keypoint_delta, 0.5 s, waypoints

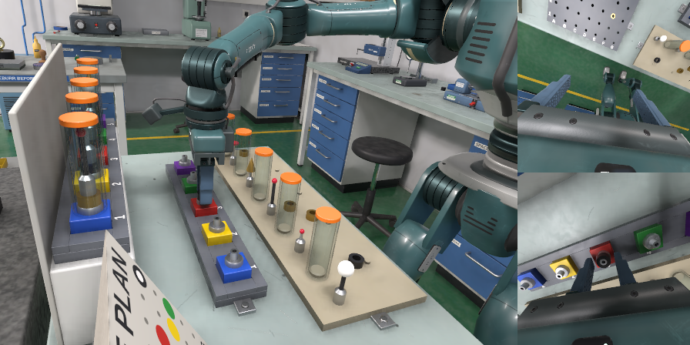R -70 303 561, 0 100 0, -24 0 97, 36. L 337 54 262, 0 100 0, -51 0 86, 110. Base. Camera 1213, 4 42 91, 100 -8 0

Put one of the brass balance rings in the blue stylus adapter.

R542444502502500492498500509 L500500500 B500500500
